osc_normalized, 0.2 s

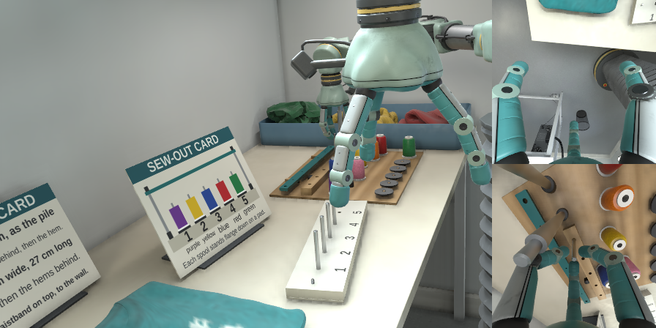R 341 -678 101, 0 0 -100, -5 100 0, 18, tips 0 -17 146, 15 8 146, -15 9 146. L 554 318 322, 0 0 -100, 0 -100 0, 142, tips 0 82 147, 71 -41 147, -71 -41 147. Camera 753 822 506, -9 -95 -29, -99 12 -11

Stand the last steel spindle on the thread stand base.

[-0.002, 0.001, -0.050, 0.000, 0.000, 0.000, 0.74, 0.000, 0.000, 0.000, 0.000, 0.000, 0.000, 0.000, 0.000, 0.000, 0.000, 0.000, 0.000, 0.000, 0.000, 0.000, -1.00, 0.000, 0.000, 0.000, 0.000, 0.000, 0.000, 0.000, 0.000, 0.000]
